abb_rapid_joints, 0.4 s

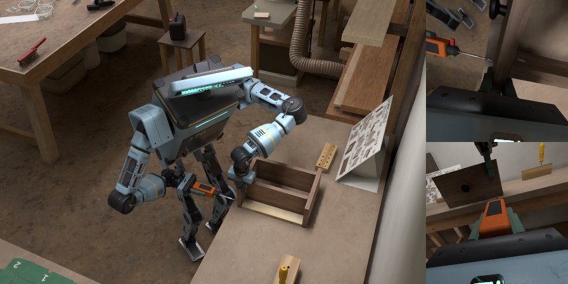R joints 49 47 -118 124 -94 -81 -73, 235 -108 786, 88 47 3, 47 -88 -1, 42. L joints 127 9 -108 107 94 -71 35, 399 -16 870, 0 0 -100, 86 50 0, 18. Torso joints 398. Base. Camera 1375 -778 2312, -62 40 -68, 58 81 -5
T_ROB_R: MoveAbsJ [49.1,47.1,-117.9,124.5,-93.7,-81.0,-72.7], vmax, fine, tool0;
T_ROB_R: g_MoveTo 41.8;
T_ROB_L: MoveAbsJ [126.6,9.3,-108.2,106.6,94.3,-71.4,35.2], vmax, fine, tool0;
T_ROB_L: g_MoveTo 17.9;
Set_torso [398.2];
Set_base [0.0,0.0,0.0];

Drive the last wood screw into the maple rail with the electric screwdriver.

T_ROB_R: MoveAbsJ [49.0,46.9,-117.9,124.3,-93.8,-80.9,-72.7], vmax, fine, tool0;
T_ROB_R: g_MoveTo 32.2;
T_ROB_L: MoveAbsJ [126.8,9.4,-108.3,106.7,93.8,-71.5,35.3], vmax, fine, tool0;
T_ROB_L: g_MoveTo 0.2;
Set_base [-0.1,0.2,0.0];
